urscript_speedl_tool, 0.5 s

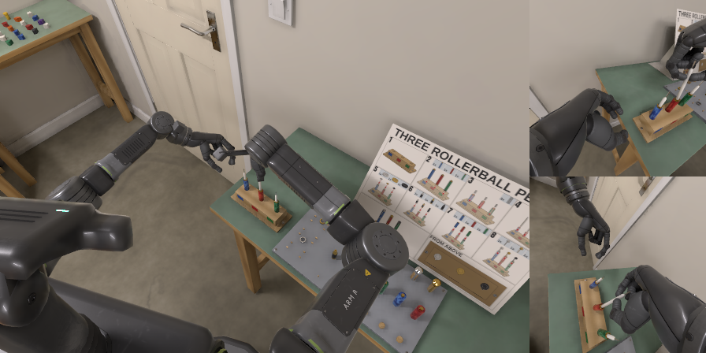R -50 739 576, 0 100 -9, -11 9 99, 0, tips 18 36 106, 19 54 108, 7 44 69, -10 41 61, -21 40 55. L -163 809 672, 43 74 -51, -76 -1 -65, 30, tips 15 -25 124, 23 -69 125, 6 -69 125, -10 -40 66, -21 -39 60. Base. Camera 868, -4 79 61, 100 5 0

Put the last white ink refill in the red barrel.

speedl(in_tool([-0.001, -0.020, 0.006, -0.34, 0.00, 0.00]), a=5) # right
rq_move(254) # right
set_thumb([0.000, 0.000, 0.000]) # right
set_index([0.000, 0.000, 0.000]) # right
set_middle([0.000, 0.000, 0.000]) # right
set_ring([0.000, 0.000, 0.000]) # right
set_little([0.000, 0.000, 0.000]) # right
speedl(in_tool([0.000, 0.000, 0.000, 0.00, 0.00, 0.00]), a=5) # left
rq_move(175) # left
set_thumb([0.000, 0.000, 0.000]) # left
set_index([0.000, 0.000, 0.000]) # left
set_middle([0.000, 0.000, 0.000]) # left
set_ring([0.000, 0.000, 0.000]) # left
set_little([0.000, 0.000, 0.000]) # left
set_base([0.000, 0.000, 0.000])
